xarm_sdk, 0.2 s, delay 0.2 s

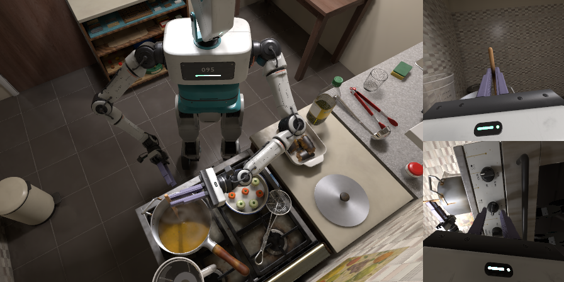R 436 -185 795, 87 49 0, -15 26 -96, 40. L 620 -121 1130, 35 -92 16, -93 -36 1, 11. Base. Camera 864 13 1978, -48 0 -88, 1 100 -1
right.set_servo_cartesian([436.2, -184.7, 794.8, -90.0, 17.1, -60.5])
right.set_gripper_position(265)
left.set_servo_cartesian([619.8, -121.4, 1130.1, 1.8, -80.7, 109.0])
left.set_gripper_position(74)
base.move(0.0, 0.0, 0.0)

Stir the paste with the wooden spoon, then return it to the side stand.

right.set_servo_cartesian([436.0, -184.8, 794.5, -90.0, 17.1, -60.4])
left.set_servo_cartesian([675.7, -148.3, 1130.3, 1.3, -80.7, 111.2])
left.set_gripper_position(3)
